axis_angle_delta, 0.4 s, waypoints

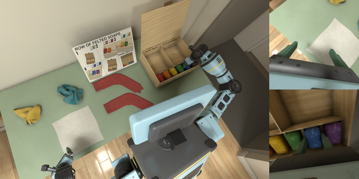R 469 -524 912, -1 0 -100, -2 -100 0, 46. L 306 545 937, 44 25 -86, 50 -86 0, 110. Base. Camera 268 181 1868, 21 -23 -95, -49 -87 10

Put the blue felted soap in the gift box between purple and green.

right gripper: 6.1
left position: 0.0 0.0 0.0
base: 0.0 0.0 0.0
